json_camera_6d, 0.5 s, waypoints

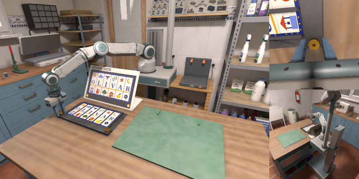R -459 143 904, 4 90 43, -44 40 -80, 34. Base. Camera 531, -3 -90 -43
{"arm": {"position": [-0.459, 0.143, 0.904], "rotation": [0.895, 0.158, -0.417, -0.444, 0.400, -0.802], "gripper": 0.034}, "base": [0.000, 0.000, 0.000]}

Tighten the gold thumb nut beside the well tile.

{"arm": {"position": [-0.459, 0.144, 0.904], "rotation": [0.708, 0.276, -0.650, -0.705, 0.327, -0.629], "gripper": 0.003}, "base": [0.000, 0.000, 0.000]}
